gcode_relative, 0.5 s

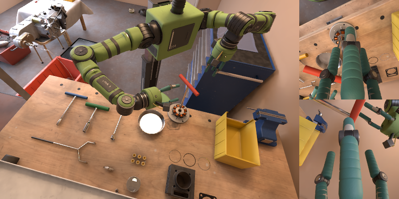R 387 -236 264, 7 98 -18, -85 15 50, 61. L 383 -5 283, 0 0 -100, 66 75 0, 35. Camera 629 -560 760, -43 35 -83, 53 85 8

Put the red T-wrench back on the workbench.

T1 G91 G1 X-6.4 Y64.3 Z-11.2 A0.9 B-4.0 C-0.4 S61.1
T2 G91 G1 X0.0 Y-0.1 Z0.0
